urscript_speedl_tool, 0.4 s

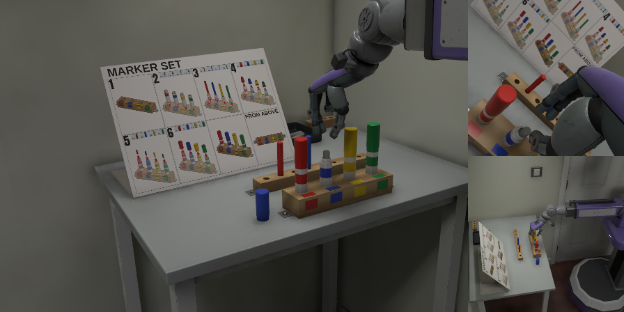R 164 271 901, 0 100 0, -57 0 82, 23, tips 15 29 121, 24 67 123, 6 67 122, -9 31 78, -18 32 69. Base. Camera 425, -2 33 94, 100 5 0

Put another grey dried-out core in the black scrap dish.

speedl(in_tool([0.002, -0.002, 0.091, 0.00, 0.00, 0.00]), a=5)
rq_move(196)
set_thumb([0.000, 0.004, 0.000])
set_index([-0.001, -0.002, -0.001])
set_middle([0.000, 0.000, 0.000])
set_ring([0.000, 0.001, 0.000])
set_little([0.000, 0.000, 0.000])
set_base([0.000, 0.000, 0.000])
